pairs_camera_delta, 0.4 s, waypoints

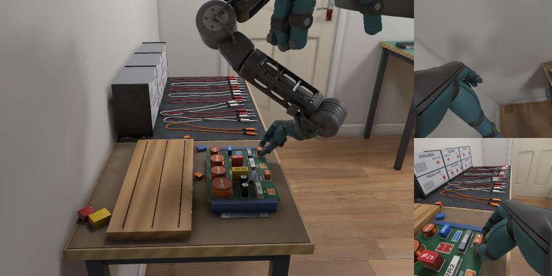R 159 32 964, -60 71 38, 0 -47 88, 7, tips 16 31 124, 16 62 125, 7 45 63, -11 43 56. L 119 -107 326, 1 89 45, 90 -21 38, 96, tips 15 12 123, 21 -106 124, 4 -106 125, -13 -107 122. Base. Camera 514, -1 -89 -45

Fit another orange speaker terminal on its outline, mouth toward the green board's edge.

R: position x=+0 y=+5 z=+3 grip=-1 thumb thumb_x=+0 thumb_y=-1 thumb_z=+0 index index_x=+0 index_y=+1 index_z=+0 ring ring_x=+0 ring_y=+0 ring_z=+0 | base forward=+0 left=+0 turn_left=+0.0
